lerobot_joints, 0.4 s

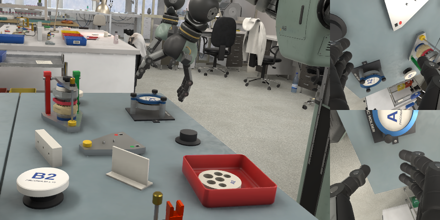R joints 116 28 -114 102 -71 13 161, 558 -132 1036, 12 1 -99, 99 4 12, 51, tips 0 -35 145, 23 31 147, 0 34 147, -23 32 147. L joints 114 53 -115 109 -57 1 -35, 603 233 1035, 37 -22 -90, 93 2 37, 112, tips 0 66 145, 23 -64 147, 0 -64 147, -23 -64 146. Torso joints 761. Base. Camera 737 1217 1241, -14 -95 -27, -99 13 8
{"right_j1.pos": 115.7, "right_j2.pos": 27.7, "right_j3.pos": -113.9, "right_j4.pos": 102.4, "right_j5.pos": -71.4, "right_j6.pos": 12.9, "right_j7.pos": 161.2, "right_grip.pos": 40, "right_thumb_x.pos": 0.0, "right_thumb_y.pos": -34.5, "right_thumb_z.pos": 145.1, "right_index_x.pos": 23.0, "right_index_y.pos": 31.2, "right_index_z.pos": 146.6, "right_middle_x.pos": 0.0, "right_middle_y.pos": 33.7, "right_middle_z.pos": 146.8, "right_ring_x.pos": -23.0, "right_ring_y.pos": 31.6, "right_ring_z.pos": 146.6, "left_j1.pos": 114.1, "left_j2.pos": 53.1, "left_j3.pos": -115.0, "left_j4.pos": 108.9, "left_j5.pos": -57.1, "left_j6.pos": 1.0, "left_j7.pos": -35.2, "left_grip.pos": 89, "left_thumb_x.pos": 0.0, "left_thumb_y.pos": 65.9, "left_thumb_z.pos": 145.0, "left_index_x.pos": 23.0, "left_index_y.pos": -63.8, "left_index_z.pos": 146.8, "left_middle_x.pos": 0.0, "left_middle_y.pos": -63.8, "left_middle_z.pos": 146.9, "left_ring_x.pos": -23.0, "left_ring_y.pos": -63.7, "left_ring_z.pos": 146.3, "t1.pos": 761.4, "forward.pos": 0.0, "left.pos": 0.0, "turn_left.pos": 0.0}

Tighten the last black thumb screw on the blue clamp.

{"right_j1.pos": 125.6, "right_j2.pos": 43.1, "right_j3.pos": -116.3, "right_j4.pos": 126.8, "right_j5.pos": -69.6, "right_j6.pos": -0.2, "right_j7.pos": 138.1, "right_grip.pos": 68, "right_thumb_x.pos": 0.0, "right_thumb_y.pos": -54.3, "right_thumb_z.pos": 145.1, "right_index_x.pos": 23.0, "right_index_y.pos": 51.2, "right_index_z.pos": 146.7, "right_middle_x.pos": 0.0, "right_middle_y.pos": 52.5, "right_middle_z.pos": 146.9, "right_ring_x.pos": -23.0, "right_ring_y.pos": 51.2, "right_ring_z.pos": 146.5, "left_j1.pos": 114.1, "left_j2.pos": 53.0, "left_j3.pos": -115.0, "left_j4.pos": 108.7, "left_j5.pos": -57.2, "left_j6.pos": 1.1, "left_j7.pos": -35.3, "left_grip.pos": 89, "left_thumb_x.pos": 0.0, "left_thumb_y.pos": 65.8, "left_thumb_z.pos": 145.0, "left_index_x.pos": 23.0, "left_index_y.pos": -64.2, "left_index_z.pos": 146.8, "left_middle_x.pos": 0.0, "left_middle_y.pos": -64.6, "left_middle_z.pos": 146.8, "left_ring_x.pos": -23.0, "left_ring_y.pos": -63.8, "left_ring_z.pos": 146.3, "t1.pos": 760.3, "forward.pos": -0.1, "left.pos": 0.0, "turn_left.pos": 0.0}
